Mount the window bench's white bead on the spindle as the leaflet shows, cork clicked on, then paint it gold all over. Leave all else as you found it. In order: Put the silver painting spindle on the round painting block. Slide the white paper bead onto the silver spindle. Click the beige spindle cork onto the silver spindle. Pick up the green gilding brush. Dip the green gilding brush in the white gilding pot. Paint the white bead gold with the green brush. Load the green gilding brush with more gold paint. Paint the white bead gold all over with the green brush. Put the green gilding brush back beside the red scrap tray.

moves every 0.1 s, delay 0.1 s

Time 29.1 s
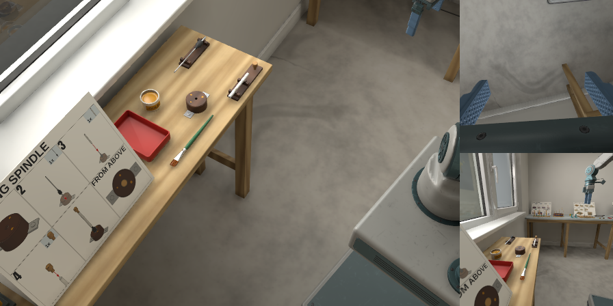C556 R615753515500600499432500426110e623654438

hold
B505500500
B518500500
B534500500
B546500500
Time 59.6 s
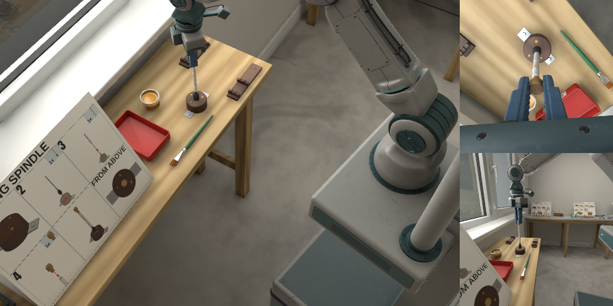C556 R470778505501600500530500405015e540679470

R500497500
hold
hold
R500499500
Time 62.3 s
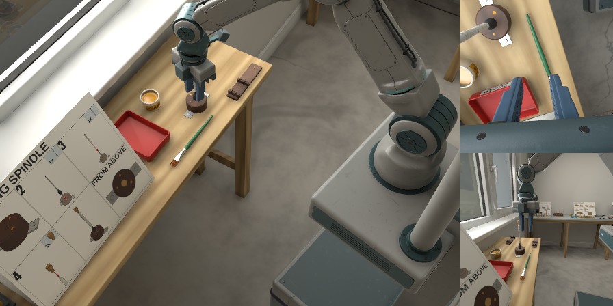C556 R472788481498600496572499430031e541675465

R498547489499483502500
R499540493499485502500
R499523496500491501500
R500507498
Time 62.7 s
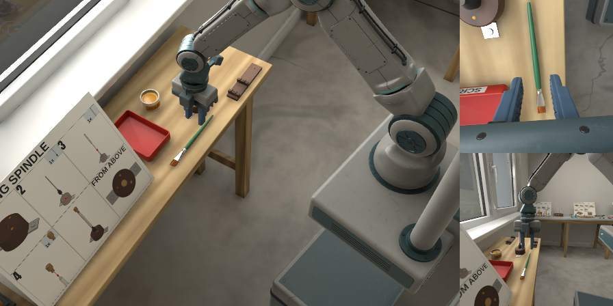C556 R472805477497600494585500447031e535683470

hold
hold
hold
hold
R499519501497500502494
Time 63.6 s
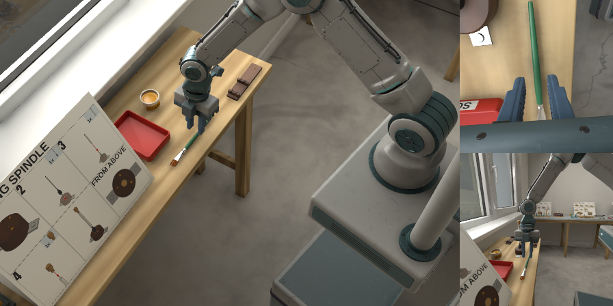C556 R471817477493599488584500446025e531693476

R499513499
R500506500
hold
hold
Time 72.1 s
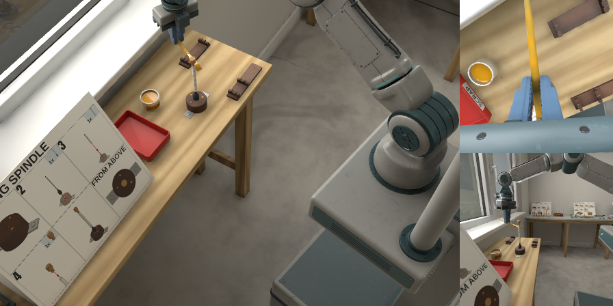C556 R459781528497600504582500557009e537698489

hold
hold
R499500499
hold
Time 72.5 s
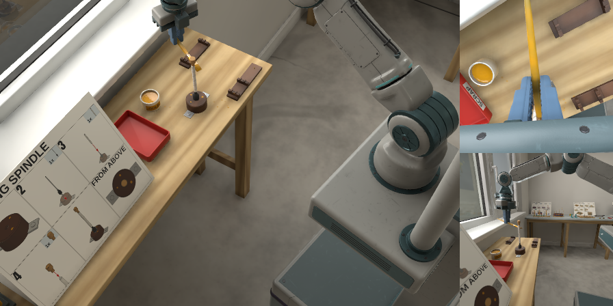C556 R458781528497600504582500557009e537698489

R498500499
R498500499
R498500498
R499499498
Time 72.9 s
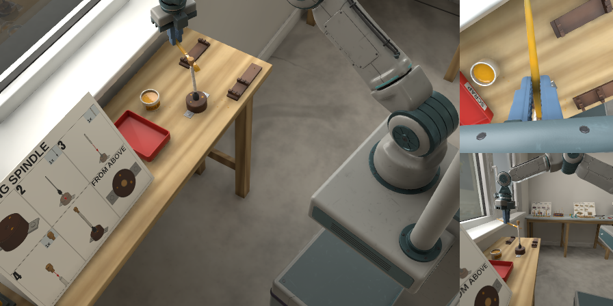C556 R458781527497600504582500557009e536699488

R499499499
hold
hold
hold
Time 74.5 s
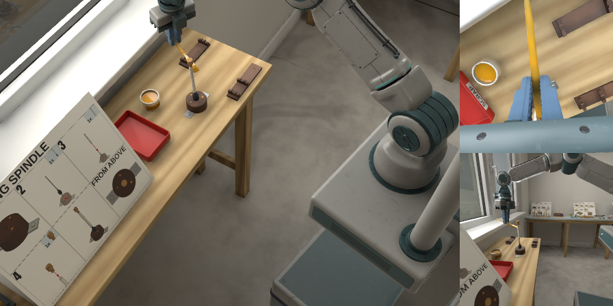C556 R457782527497600504582500557009e536699488

R500507500
R500506500
R500506500
R501506500
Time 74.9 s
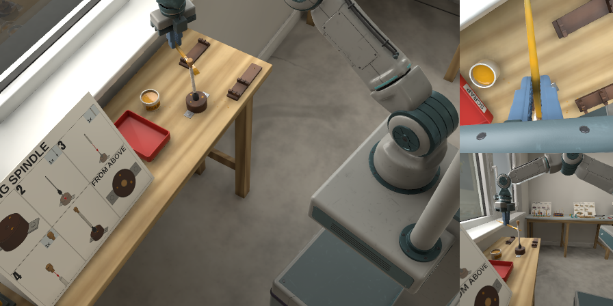C556 R457784527497600504582500557009e535700489

R501507500
R501506500
R500506500
R500506500
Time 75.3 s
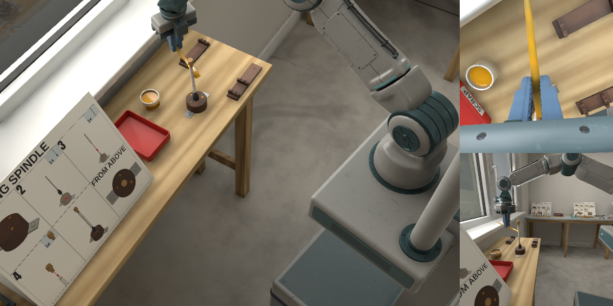C556 R458787527497600504582500557009e535701489

R500506500
R500506501
R500506501
R500506500
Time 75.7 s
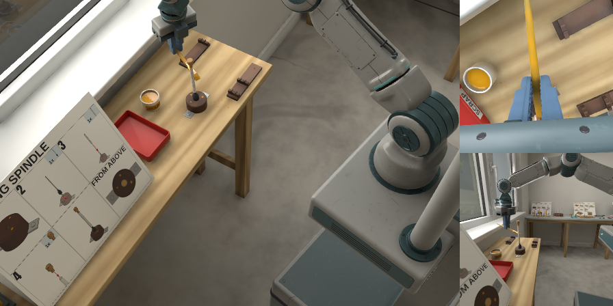C556 R457790527497600504582500557009e535702490

R501506500
R501507500
R500507500
R500506500
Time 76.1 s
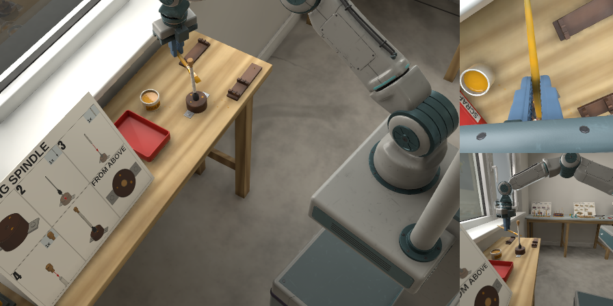C556 R458793527497600504582500557009e534703490

R500506500
R501506500
R501506500
R500506501
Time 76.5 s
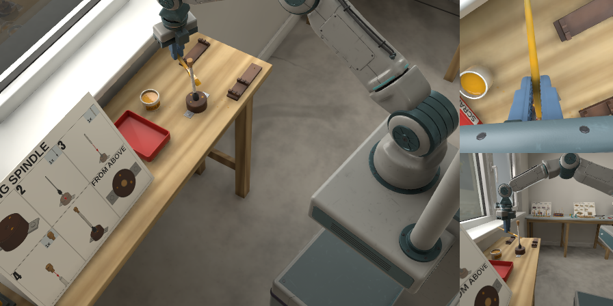C556 R458795527497600504582500557009e534704490

R500507501
R500507500
R501506500
R501506500
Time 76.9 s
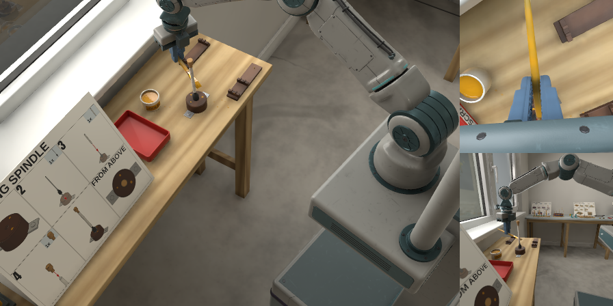C556 R458798527497600504582500557009e534706491

R500506500
R500506500
R500506500
R500506500
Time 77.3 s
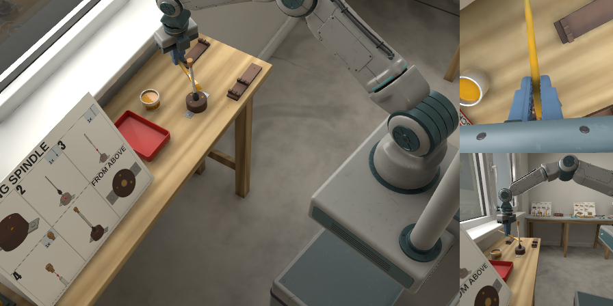C556 R458801527497600504582500557009e533707491

R500506500
R500506500
R501504500
R501502501
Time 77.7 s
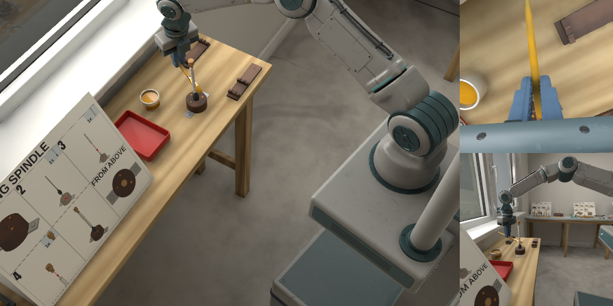C556 R458803527497600504582500557009e533708492

R501500501
R502499501
R502499501
R503499502500501500500
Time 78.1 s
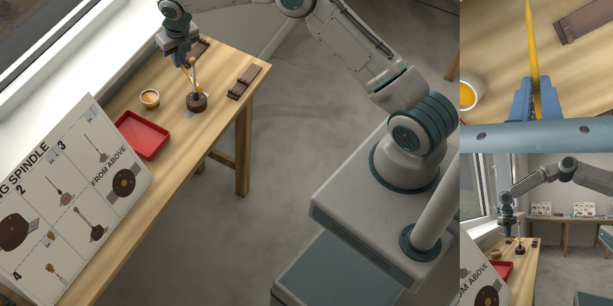C556 R459803528497600504582500557009e533708492

R512495505500506499500
R522488508499512499500
R529478508499516500500
R531471506499516500500
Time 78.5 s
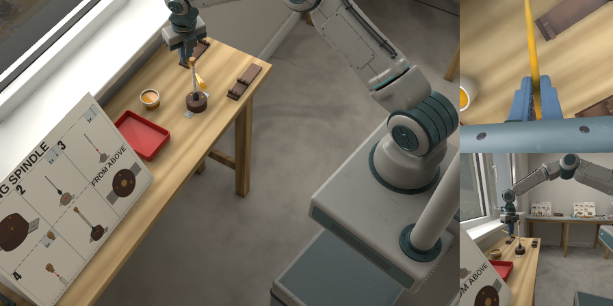C556 R467799531498600504590500544009e538701492

R532465502499516499500
R531463498499516499500
R529461496499516499500
R527460493499516499500
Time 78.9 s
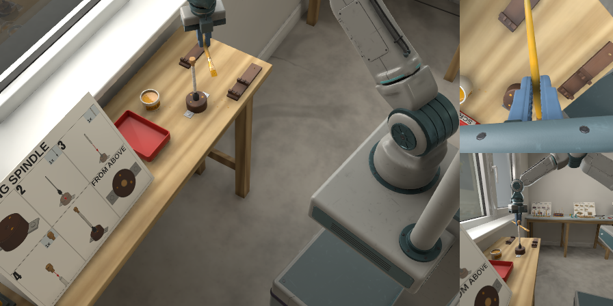C556 R480783530499600503598500521009e549686488

R525461490499516500500
R522464488498515500500
R519468487498516499500
R514474488499515499500
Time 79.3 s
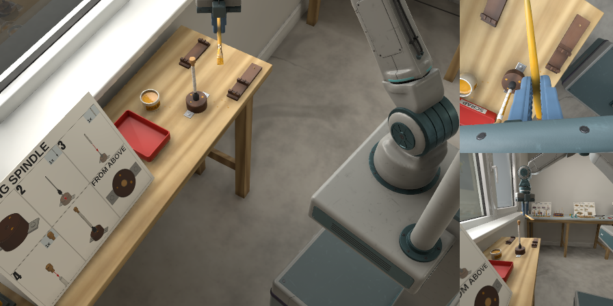C556 R489767526500600502600500497009e557674481

R508484491499509500500
hold
hold
hold
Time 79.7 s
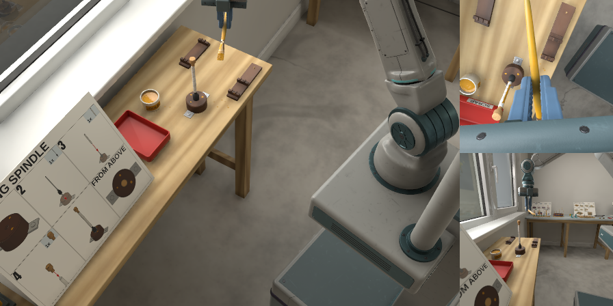C556 R491763524500600501599500489009e559671478

R491506506501493500500
R482513513502486500500
R477518515502484500500
R476517513501484500500
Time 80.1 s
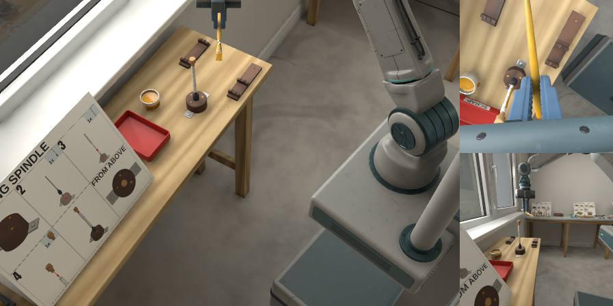C556 R485768528500600503600500505009e555677483

R473516509501484500500
R470519507501484501500
R468520504501484501500
R469519502501484501500
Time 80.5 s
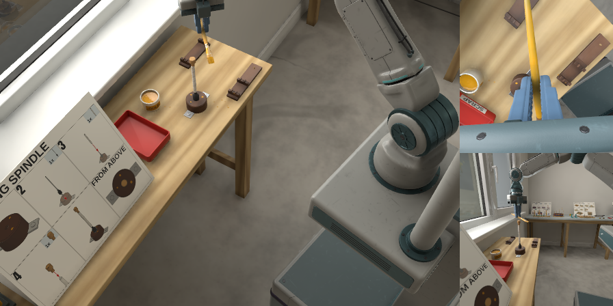C556 R473776531499600503596500529009e546688488

R472514499502483501500
R477508496502484501500
R480504494501484501500
R482505494500485500500
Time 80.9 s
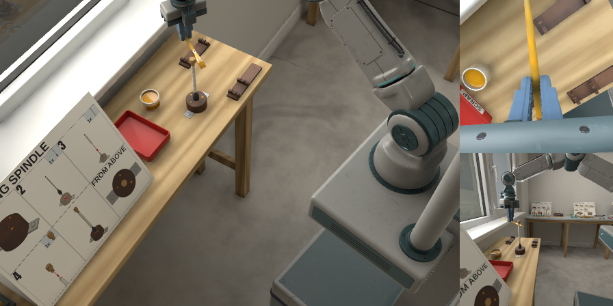C556 R462780529497600505586500551009e539696489

R487504495500490500500
R494501497
R498498498
R499499499
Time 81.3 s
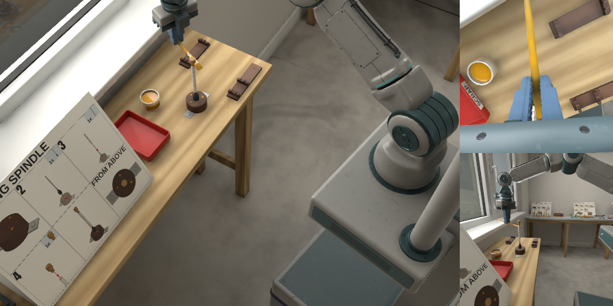C556 R459781528497600504581500559009e537698489

R498500499
R498500498
R498500498
R498500498
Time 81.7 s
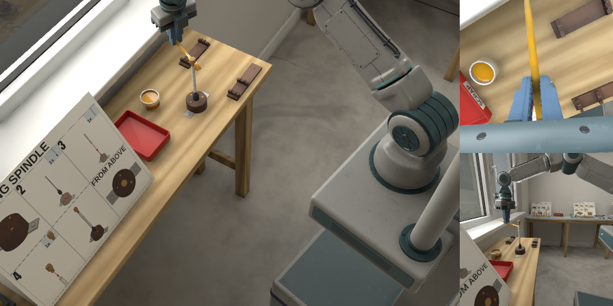C556 R458781527497600504581500558009e536699489

R498500499
R498500499
hold
hold
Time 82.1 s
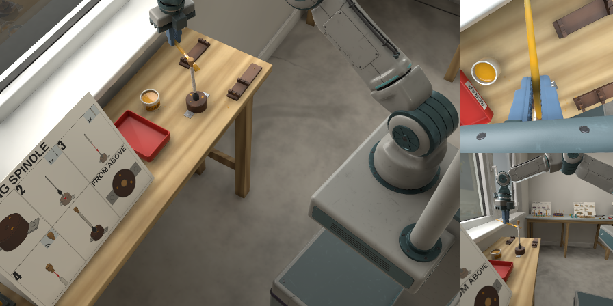C556 R457781527497600504581500558009e536699488

hold
R500499499
R499499499
R498498499
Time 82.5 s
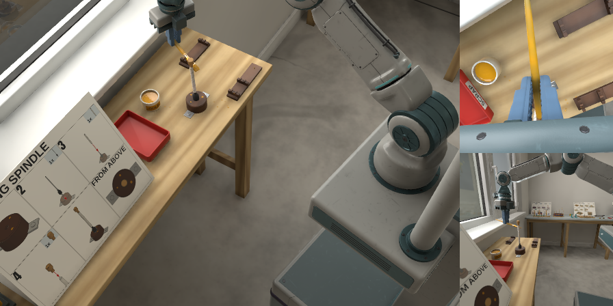C556 R457781527497600504581500558009e536699488

R499498499
R499497499
R499496499
R499495499
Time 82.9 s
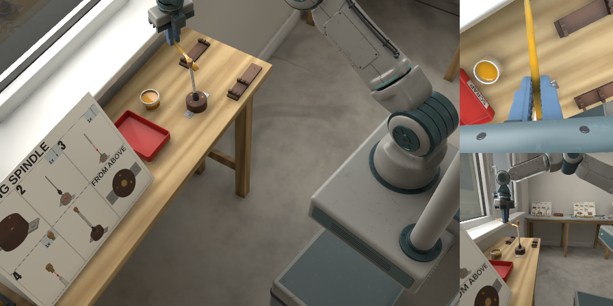C556 R456780526497600504581500559009e535699488

hold
R500500500
R500504500
R500507500
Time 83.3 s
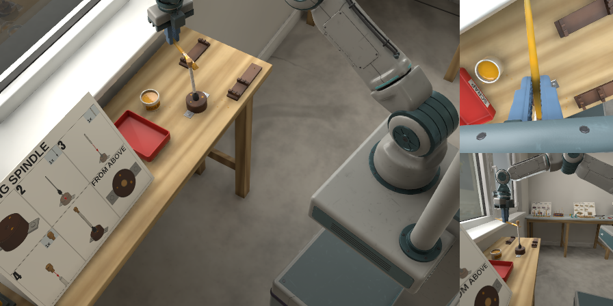C556 R456780526497600504581500559009e535699488

R500508500
R500507500
R501507500
R501507501
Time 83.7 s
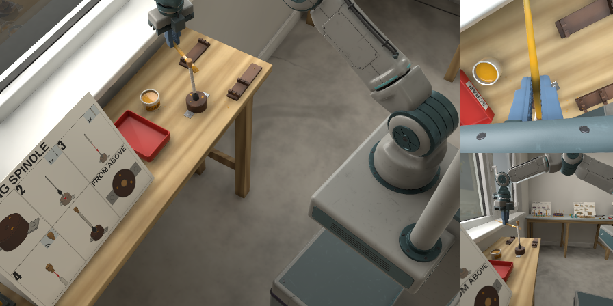C556 R456783526497600504581500559009e535700488

R500507501
R500506500
R500506500
R500507500
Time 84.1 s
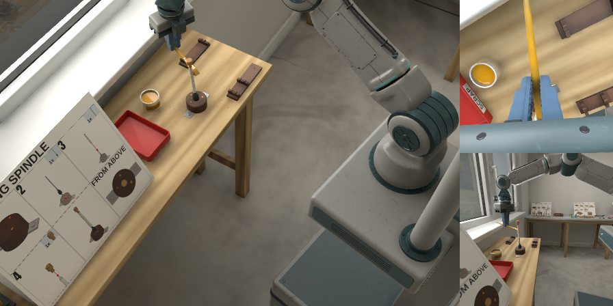C556 R456786526497600504581500559009e535701489

R500507500
R500507500
R501507500
R500507500
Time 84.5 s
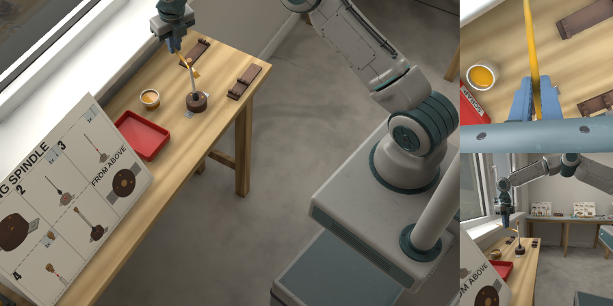C556 R456789526497600504581500559009e534702489

R500507500
R500507500
R500507500
R500506501
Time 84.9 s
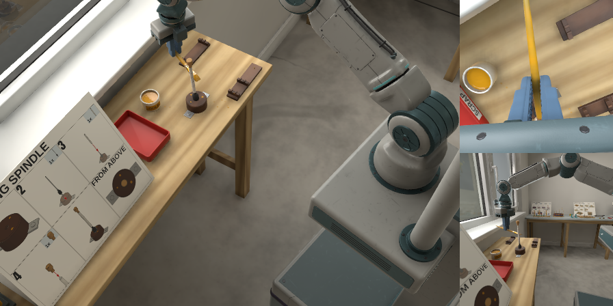C556 R457792527497600504581500559009e534704490

R500506501
R500506500
R500507500
R500507500
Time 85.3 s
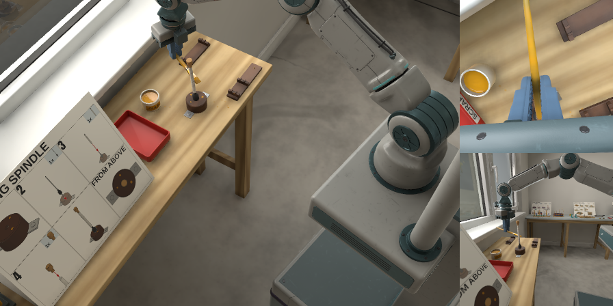C556 R457795527497600504581500559009e534705490

R500507500
R501507500
R501507500
R500507500
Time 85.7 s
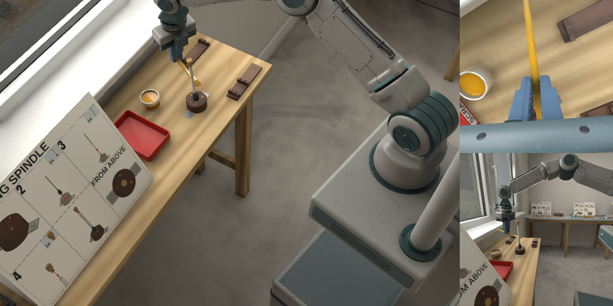C556 R457798527497600504581500559009e533706491

R500507500
R500506500
R500506500
R500507500
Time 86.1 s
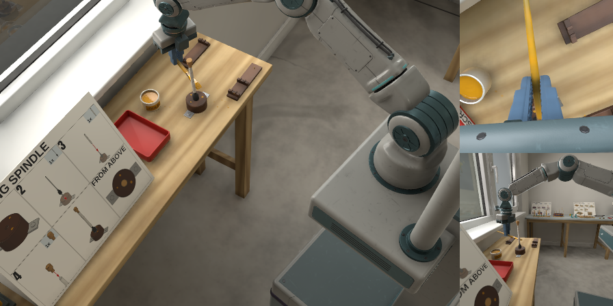C556 R457800527497600504581500559009e533707491

R500507500
R500507500
R500507500
R501504501
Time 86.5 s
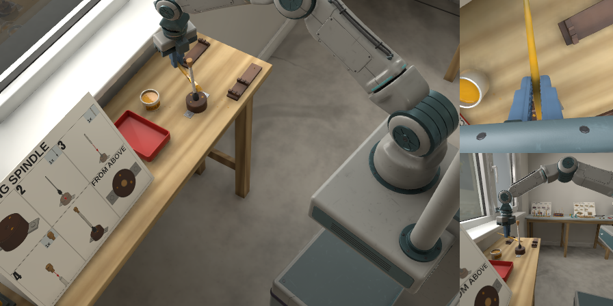C556 R457804527497600504581500559009e532709492

hold
R501499501
R501500501
R502500501
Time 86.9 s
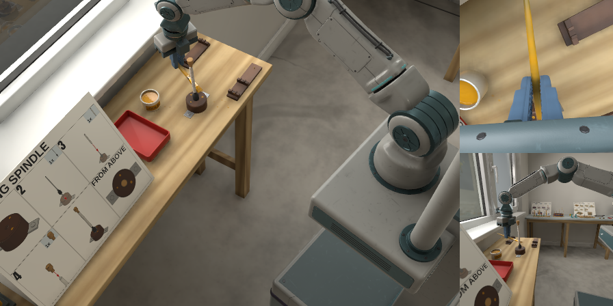C556 R457804527497600504581500558009e532709492

R504499502500501500500
R513494506500507500500
R523488510500512500500
R530478510499515500500
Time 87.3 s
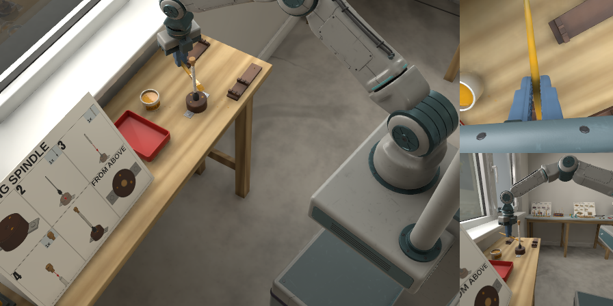C556 R463801530497600505586500551009e536704492

R531471506499516499500
R531465503499516499500e520465491
R531462500499515499500
R530460497499515499500
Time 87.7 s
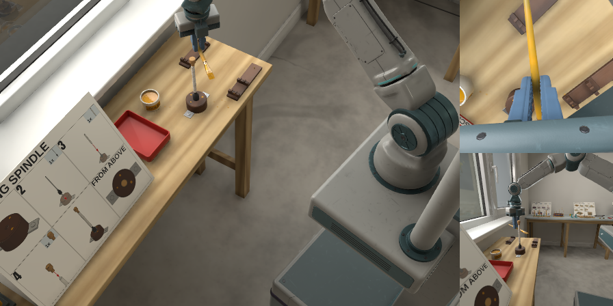C556 R476787531498600504596500529009e545690489

R528461494499515499500
R524462491499516500500
R522463489498516500500
R518467487498515499500
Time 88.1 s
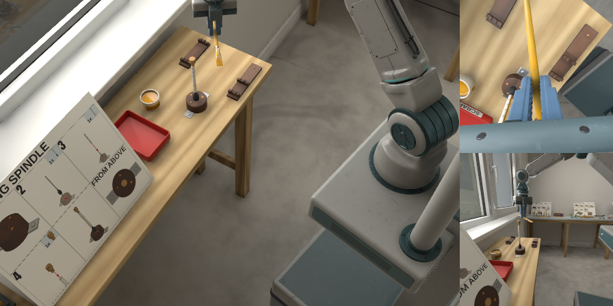C556 R487771528499600503600501506009e555676482

R514473488499514499500
R508485492499509500500
R503495497
hold
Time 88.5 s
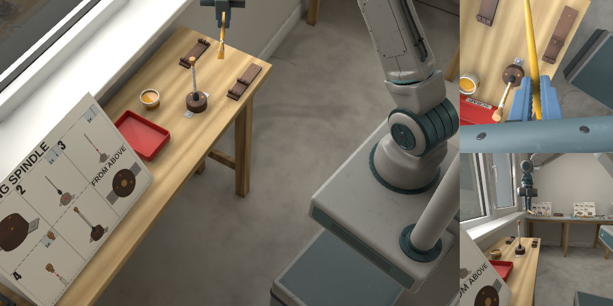C556 R491763524500600502600500492009e558671478

hold
R495514502502504499500
R489529506504508499500
R481538509504509500500
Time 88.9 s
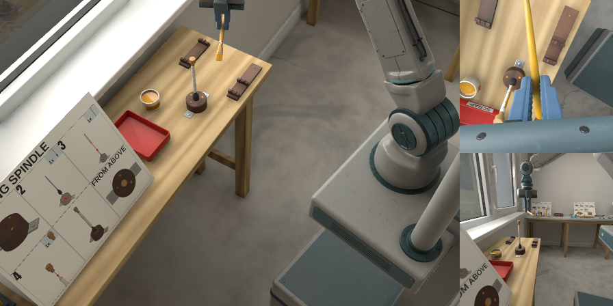C556 R489770525501600504599499487009e555674479

R478537510503509500500
R484528508502509500500
R491516505502509500500
R496505502
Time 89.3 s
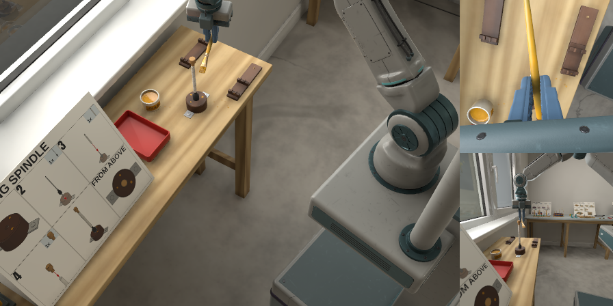C556 R482782529502600507596500473009e546682482

R497501500
R498501501
R498500501
R498500501
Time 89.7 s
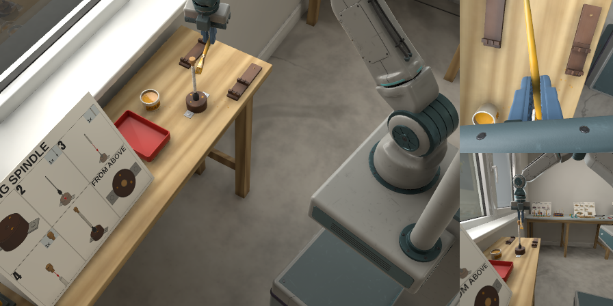C556 R481782529502600508596500472009e545683482

R497500500
R498500500
R498499501
R498499501
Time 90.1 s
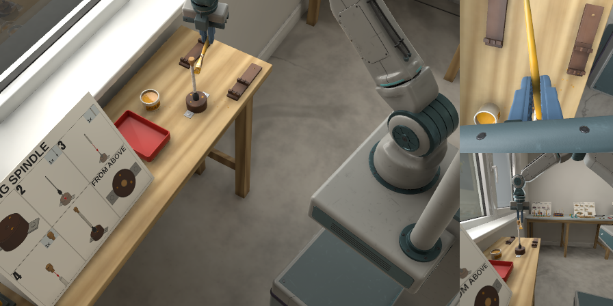C556 R480782529502600508596500472009e545684482

R497500501
hold
hold
hold
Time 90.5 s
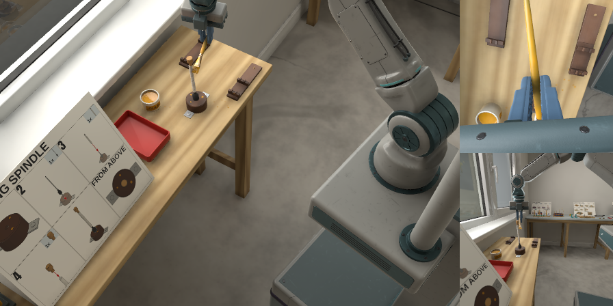C556 R479782530502600508596500472009e544684483

R499499500
R499498500
R499498500
R499497500
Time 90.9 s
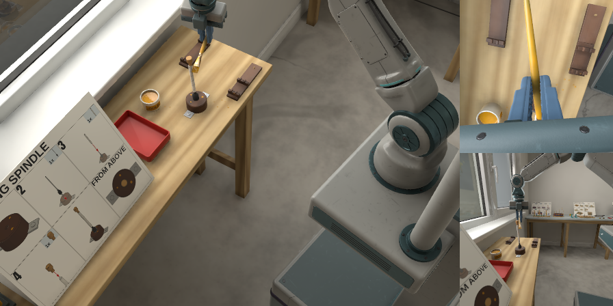C556 R478781530502600508596500472009e544684483

R499496500
R500496500
R500496500
R500496500
